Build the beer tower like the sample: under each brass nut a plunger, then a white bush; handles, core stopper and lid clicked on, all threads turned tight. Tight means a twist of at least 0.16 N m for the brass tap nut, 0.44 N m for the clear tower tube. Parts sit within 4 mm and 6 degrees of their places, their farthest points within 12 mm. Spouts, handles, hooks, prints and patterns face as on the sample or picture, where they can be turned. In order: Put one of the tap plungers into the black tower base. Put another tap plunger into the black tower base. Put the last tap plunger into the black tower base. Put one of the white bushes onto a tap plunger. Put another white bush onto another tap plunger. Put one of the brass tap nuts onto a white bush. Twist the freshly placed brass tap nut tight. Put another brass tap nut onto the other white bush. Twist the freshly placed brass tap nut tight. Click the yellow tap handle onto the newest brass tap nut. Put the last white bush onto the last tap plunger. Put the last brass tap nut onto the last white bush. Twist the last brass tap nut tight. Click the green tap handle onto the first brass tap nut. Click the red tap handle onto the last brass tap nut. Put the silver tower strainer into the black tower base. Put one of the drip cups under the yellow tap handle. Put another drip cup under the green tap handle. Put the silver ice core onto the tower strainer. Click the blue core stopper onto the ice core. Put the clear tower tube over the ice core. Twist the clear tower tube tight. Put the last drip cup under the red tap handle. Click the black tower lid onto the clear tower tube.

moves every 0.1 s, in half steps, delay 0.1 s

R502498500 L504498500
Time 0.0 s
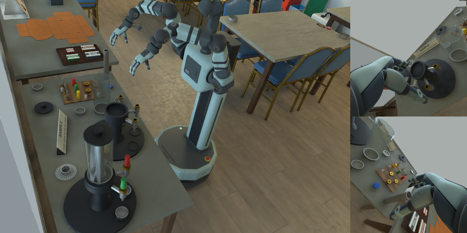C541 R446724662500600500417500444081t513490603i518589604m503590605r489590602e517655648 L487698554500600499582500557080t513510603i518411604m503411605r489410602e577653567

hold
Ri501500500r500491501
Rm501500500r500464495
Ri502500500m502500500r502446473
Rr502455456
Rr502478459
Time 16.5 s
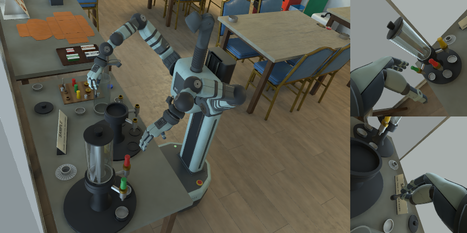C541 R437728545499600498456498410000t513532605i521543605m505546605r492535551e476670631 L512698436500600500585500553080t513510603i518411604m503411605r489410602e589664481

R591466441498478500500
R593470444498480500500
R591472445498480500500
R593474446500480500500
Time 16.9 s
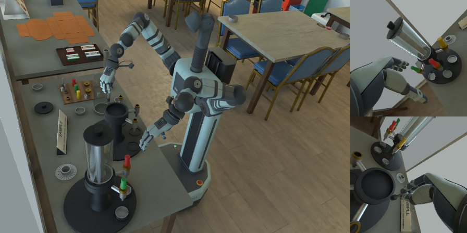C541 R455722532499600497470497405000t513532605i521543605m505546605r492535551e480665625 L512698436500600500585500553080t513510603i518411604m503411605r489410602e589664481

R593478446500478500500
R597482446498478500500
R597490448498478500500
R594500452498478500500
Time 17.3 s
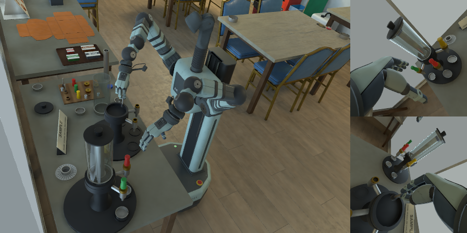C541 R475718520499600497485497401000t513532605i521543605m505546605r492535551e485662616 L512698435500600500585500553080t513510603i518411604m503411605r489410602e589664481

R582516459498478498500e502506456
R563532469498480498500e493514461
R535540485e488516473
R514536497500496500500
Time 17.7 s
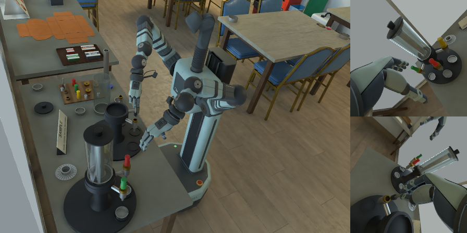C541 R488724512500600496499496400000t513532605i521543605m505546605r492535551e485663608 L512698435500600500585500553080t513510603i518411604m503411605r489410602e589664481

R502522502
hold
hold
hold
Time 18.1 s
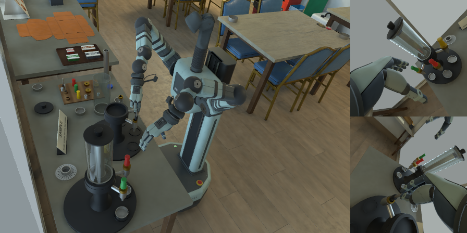C541 R489727512500600497499497400000t513532605i521543605m505546605r492535551e484664607 L512698436500600500585500553080t513510603i518411604m503411605r489410602e589664481

hold
R500498504
R499498506
R499498506
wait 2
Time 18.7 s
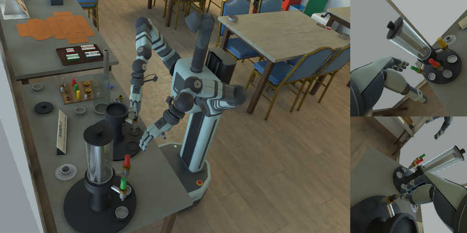C541 R488727513500600497499497400000t513532605i521543605m505546605r492535551e484664608 L512698436500600500585500553080t513510603i518411604m503411605r489410602e589664481

R498500502500500502500
R494502499502500502500
R496504502
R498508502
R500508504
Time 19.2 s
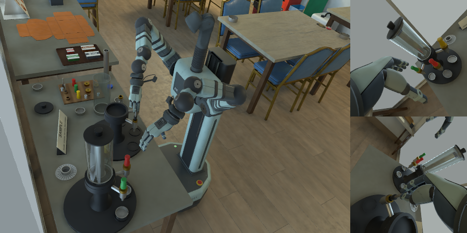C541 R487728512499600497499497400000t513532605i521543605m505546605r492535551e484664607 L512698435500600500585500553080t513510603i518411604m503411605r489410602e589664481

R502506504
R502506504
R502506502
R500504502
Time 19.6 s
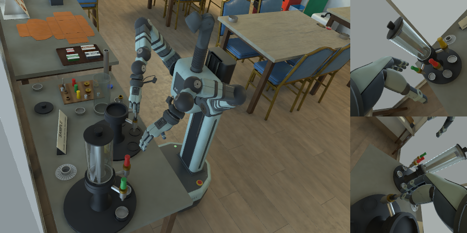C541 R487729512499600497499497400000t513532605i521543605m505546605r492535551e483665607 L512698436500600500585500553080t513510603i518411604m503411605r489410602e589664481

hold
hold
hold
R502516504
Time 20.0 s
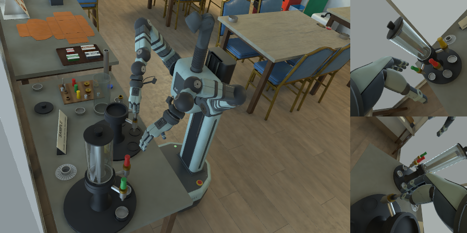C541 R487730512499600498499498400000t513532605i521543605m505546605r492535551e483665607 L512698436500600500585500553080t513510603i518411604m503411605r489410602e589664481

R502532504
R500540502
R500534502t499504499m500497499
R502522502t500501500m500499500
